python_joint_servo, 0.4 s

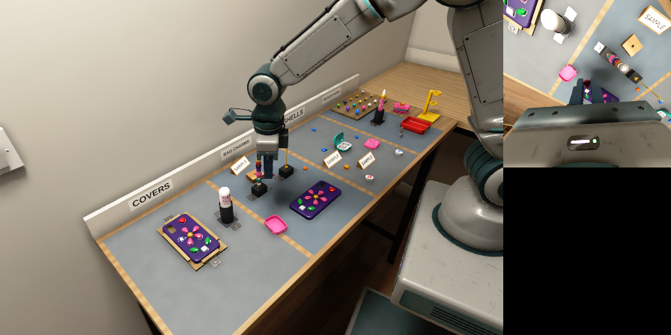R joints -21 23 -7 110 4 48 -15, 510 121 127, 0 0 -100, 46 -89 0, 13. Torso joints 524. Base. Camera 205 657 611, 44 -66 -61, -85 -53 -4
arm.servo_j([-0.369, 0.402, -0.130, 1.913, 0.067, 0.832, -0.270])
arm.gripper.move(0.013)
torso.move(0.524)
base.move(0.000, 0.000, 0.000)

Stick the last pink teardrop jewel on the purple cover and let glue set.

arm.servo_j([-0.451, 0.589, -0.053, 1.551, 0.039, 1.004, -0.278])
arm.gripper.move(0.010)
